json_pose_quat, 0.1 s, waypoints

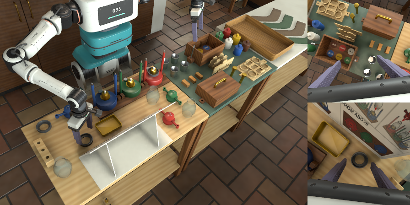R 466 -399 44, -1 1 -100, 50 -87 -1, 86. L 345 443 229, 22 13 -97, 50 -87 0, 128. Base. Camera 1107 -633 1059, -45 47 -76, 63 77 10
{"right": {"position": [0.466, -0.399, 0.044], "rotation": [0.004, -0.966, -0.259, 0.003], "gripper": 0.086}, "left": {"position": [0.345, 0.443, 0.229], "rotation": [0.035, -0.958, -0.255, -0.126], "gripper": 0.128}, "base": [0.000, 0.000, 0.000]}

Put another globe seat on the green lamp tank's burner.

{"right": {"position": [0.466, -0.400, 0.034], "rotation": [0.002, -0.966, -0.259, 0.001]}, "left": {"position": [0.344, 0.443, 0.230]}}
